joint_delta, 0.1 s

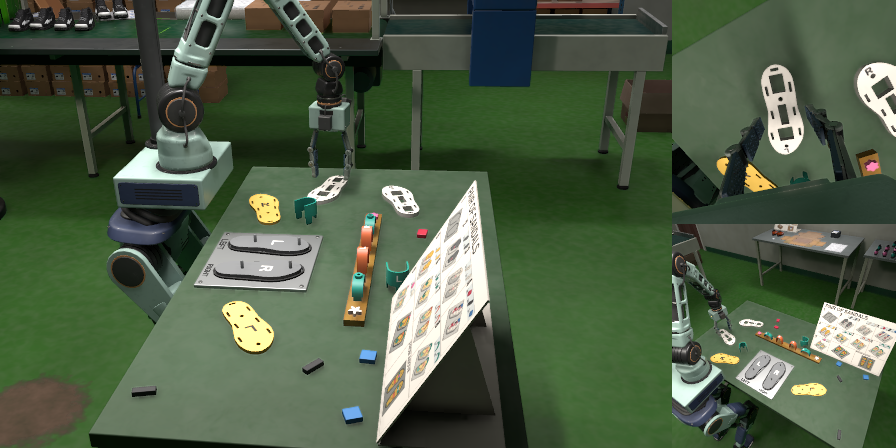R joints -22 20 5 126 -3 35 128, 364 170 878, -1 -1 -100, 99 -14 -1, 74. Torso joints 327. Base. Camera 642 -1670 1616, -13 89 -43, 99 13 -3

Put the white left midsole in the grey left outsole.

R478525491493504475549500 B500500500
